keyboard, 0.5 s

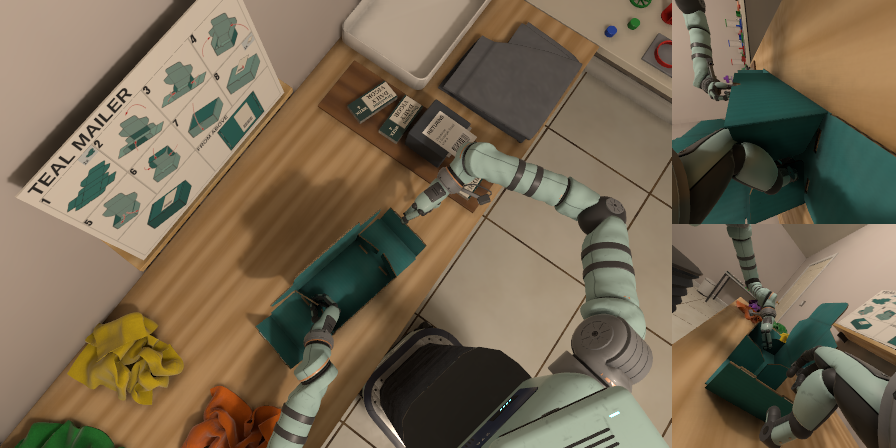R 189 1110 258, -30 91 -30, -80 -41 -44, 28, tips 13 11 91, 13 68 92, 5 37 62. L -43 1174 64, -47 72 51, -72 1 -69, 0, tips 12 -32 103, 17 -42 105, 2 -40 105. Base. Camera 1197, 0 98 22, 100 0 0

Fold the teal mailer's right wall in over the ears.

R> d20 f1 w12 i13 q9 l9 L> a1 s1
